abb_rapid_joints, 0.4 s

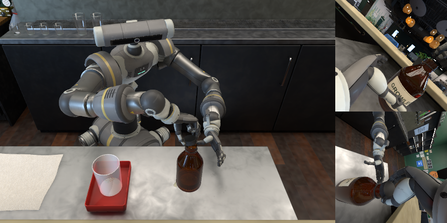R joints -44 130 87 79 121 -64 -67, 745 -214 231, 44 -2 -90, 7 100 1, 37, tips 13 13 104, 20 63 105, 5 62 105, -9 35 48, -18 35 43. L joints 87 20 -69 83 -136 11 -74, 754 -134 107, 0 -100 -9, -100 0 0, 81, tips 13 27 93, 18 -106 93, 3 -106 94, -11 -107 92, -25 -101 74. Torso joints 161. Camera 1132 -704 838, -56 55 -62, 71 71 0
T_ROB_R: MoveAbsJ [-44.4,130.3,86.6,78.5,120.9,-64.3,-67.2], vmax, fine, tool0;
T_ROB_R: g_MoveTo 36.7;
T_ROB_R: Set_thumb [13.1,13.2,104.5];
T_ROB_R: Set_index [20.2,62.5,105.3];
T_ROB_R: Set_middle [5.4,62.4,104.9];
T_ROB_R: Set_ring [-8.7,35.0,47.7];
T_ROB_R: Set_little [-18.2,34.6,43.3];
T_ROB_L: MoveAbsJ [87.0,20.1,-68.7,83.1,-136.5,10.9,-74.5], vmax, fine, tool0;
T_ROB_L: g_MoveTo 80.6;
T_ROB_L: Set_thumb [13.2,26.9,92.7];
T_ROB_L: Set_index [17.7,-105.7,93.2];
T_ROB_L: Set_middle [3.3,-106.3,94.1];
T_ROB_L: Set_ring [-10.8,-106.5,92.1];
T_ROB_L: Set_little [-24.7,-101.4,74.3];
Set_torso [161.2];

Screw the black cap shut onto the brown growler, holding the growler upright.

T_ROB_R: g_MoveTo 21.8;
T_ROB_R: Set_thumb [14.5,31.8,100.7];
T_ROB_R: Set_index [18.9,51.9,103.2];
T_ROB_R: Set_middle [5.3,52.9,102.1];
T_ROB_R: Set_ring [-8.9,35.1,47.5];
T_ROB_R: Set_little [-17.7,33.8,43.2];
T_ROB_L: MoveAbsJ [85.0,10.9,-65.6,77.0,-141.2,13.2,-75.6], vmax, fine, tool0;
T_ROB_L: Set_thumb [13.2,27.2,92.7];
T_ROB_L: Set_index [17.7,-104.1,93.9];
T_ROB_L: Set_middle [3.3,-105.8,95.7];
T_ROB_L: Set_ring [-10.8,-106.2,92.4];
T_ROB_L: Set_little [-24.8,-101.3,74.4];
